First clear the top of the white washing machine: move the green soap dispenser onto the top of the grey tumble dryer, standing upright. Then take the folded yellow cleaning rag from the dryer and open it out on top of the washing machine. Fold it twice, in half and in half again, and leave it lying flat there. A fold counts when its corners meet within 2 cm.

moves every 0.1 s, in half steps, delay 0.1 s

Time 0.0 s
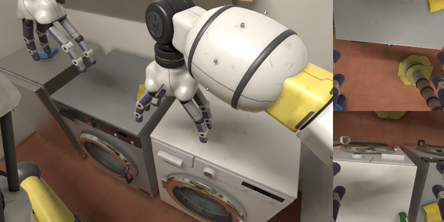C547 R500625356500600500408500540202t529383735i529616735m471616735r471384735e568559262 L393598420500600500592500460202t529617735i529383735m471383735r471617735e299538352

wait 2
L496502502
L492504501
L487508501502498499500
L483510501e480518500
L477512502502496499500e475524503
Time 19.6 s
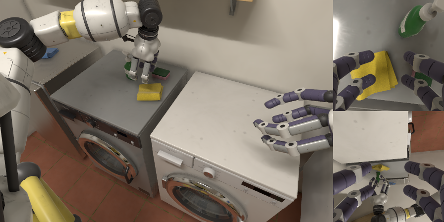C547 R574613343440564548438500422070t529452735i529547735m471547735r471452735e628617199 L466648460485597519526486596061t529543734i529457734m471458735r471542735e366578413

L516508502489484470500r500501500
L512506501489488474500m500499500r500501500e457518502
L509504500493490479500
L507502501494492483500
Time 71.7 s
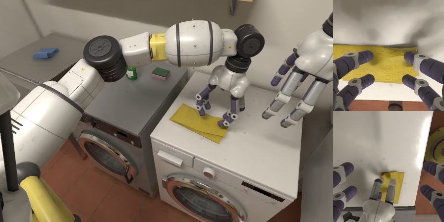C547 R590613365484598509452500412149t529413734i529587735m471588735r471412734e594578251 L547660394481598495579512440064t530545735i529455735m471455735r471545735e445587394

L487518482
L487516482
L488514483
L490512487
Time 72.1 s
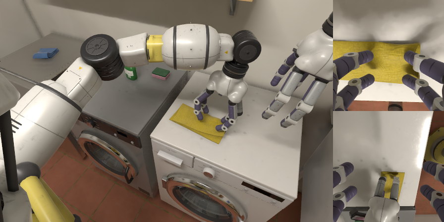C547 R590613365484598509452500412149t529413734i529587735m471588735r471412734e594578251 L544664390482598495579512440064t530545735i529455735m471455735r471545735e442586396

L494508492
L497502497
L498494501
L498486501
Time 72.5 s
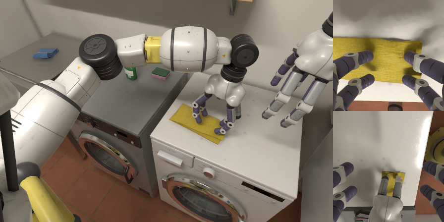C547 R590613365484598509452500412149t529413734i529587735m471588735r471412734e594578251 L543665389482598495579512440064t530545735i529455735m471455735r471545735e441587397

L496472502
L491458504
L476448515500500496500
L459446527502500490500
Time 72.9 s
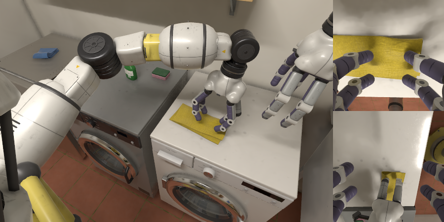C547 R590613365484598509452500412149t529413734i529587735m471588735r471412734e594578251 L541657390483598495580511440064t530545735i529455735m471455735r471545735e438583397

L443458539504498485500
L438470543505498482500
L440482542503498483500
L448484536502500486500e409492532
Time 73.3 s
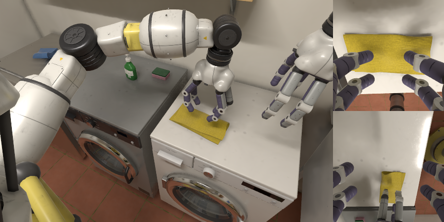C547 R590613365485598509452500412149t529413734i529587735m471588735r471412734e594578250 L531651397493600499581505441064t530545735i529455735m471455735r471545735e417580406

L462488528500500489500
L473492519499500494500
L487498510
hold
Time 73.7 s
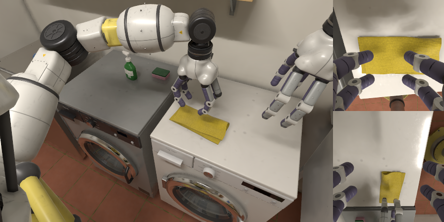C547 R590613365484598509452500412149t529413734i529587735m471588735r471412734e594578250 L524649402501600500581499441064t530545735i529455735m471455735r471545735e406579409

hold
hold
L516504493499500503500
L534506483495500504500
